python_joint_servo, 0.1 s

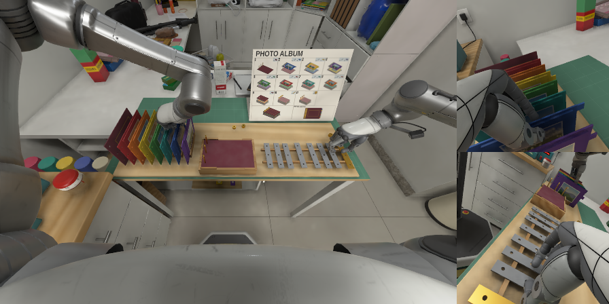R joints 30 86 -36 103 129 -74 -73, 470 -431 48, -12 8 -99, 2 100 8, 11, tips 16 31 122, 18 70 124, 7 47 80, -11 43 71. L joints 104 46 -105 112 -103 98 1, 550 192 128, 37 3 -93, 0 -100 -3, 5, tips 16 -35 135, 17 -65 135, 7 -47 80, -11 -43 72. Torso joints 621. Base. Head 0 55. Camera 127 -2 541, 57 0 -82, 0 -100 0
right.servo_j([0.518, 1.502, -0.633, 1.796, 2.254, -1.285, -1.270])
right.gripper.move(0.011)
right.move_thumb(0.016, 0.031, 0.122)
right.move_index(0.018, 0.070, 0.124)
right.move_middle(0.007, 0.047, 0.080)
right.move_ring(-0.011, 0.043, 0.071)
left.servo_j([1.819, 0.804, -1.837, 1.956, -1.790, 1.704, 0.026])
left.gripper.move(0.005)
left.move_thumb(0.016, -0.035, 0.135)
left.move_index(0.017, -0.065, 0.135)
left.move_middle(0.007, -0.047, 0.080)
left.move_ring(-0.011, -0.043, 0.072)
torso.move(0.621)
base.move(0.000, 0.000, 0.000)
head.move(0.000, 0.959)

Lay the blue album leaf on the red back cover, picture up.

right.move_index(0.017, 0.070, 0.124)
right.move_middle(0.007, 0.046, 0.080)
left.gripper.move(0.000)
left.move_thumb(0.017, -0.041, 0.135)
left.move_index(0.017, -0.060, 0.135)
left.move_middle(0.006, -0.047, 0.081)
base.move(0.000, 0.000, -0.001)
head.move(-0.001, 0.958)
